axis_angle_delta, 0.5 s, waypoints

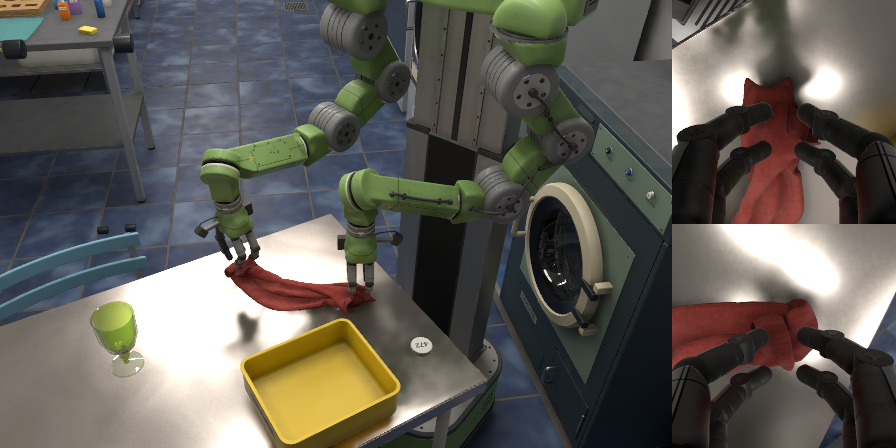R 422 -259 58, -7 1 -100, -15 -99 0, 21, tips 18 -19 146, 18 18 147, -18 18 146, -18 -19 146. L 312 13 56, 0 0 -100, 74 67 0, 19, tips 18 18 147, 18 -17 147, -18 -18 146, -18 17 146. Base. Camera 1125 638 1016, -60 -51 -61, -65 76 0

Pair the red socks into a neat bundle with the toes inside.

right position: 0.0 0.0 2.2; rotation: -0.01 0.96 -0.30 1.3; gripper: 4.9; thumb: 0.0 -1.4 0.0; index: 0.0 1.4 0.0; middle: 0.0 1.4 0.0; ring: 0.0 -1.4 0.0
left position: 0.0 0.0 2.2; rotation: 0.00 0.01 -1.00 37.0; gripper: 4.8; thumb: 0.0 1.5 0.0; index: 0.0 -1.5 0.0; middle: 0.0 -1.4 0.0; ring: 0.0 1.5 0.0
base: 0.0 0.0 0.0
